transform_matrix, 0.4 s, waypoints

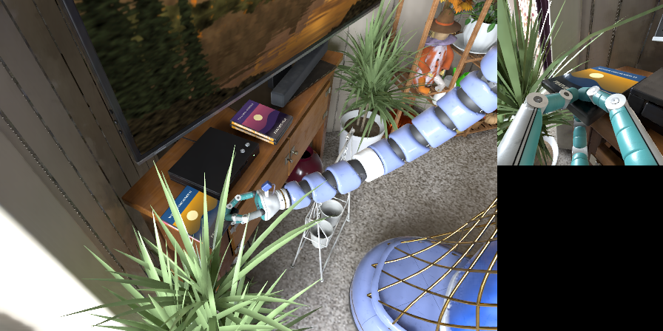R 634 380 24, 63 78 2, 70 -56 -44, 8, tips 0 -10 145, 6 1 145, -18 10 146. Camera 249 773 811, 41 -54 -73, -84 -54 -7
matrix: 0.329 0.702 0.631 0.634 -0.287 -0.563 0.775 0.380 0.900 -0.436 0.016 0.024; gripper: 0.008; thumb: 0.000 -0.010 0.145; index: 0.006 0.001 0.145; middle: -0.018 0.010 0.146

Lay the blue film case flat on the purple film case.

matrix: 0.224 0.739 0.635 0.649 -0.128 -0.624 0.771 0.375 0.966 -0.254 -0.046 0.056; thumb: 0.000 0.007 0.135; index: -0.018 -0.010 0.126; middle: 0.008 -0.004 0.130
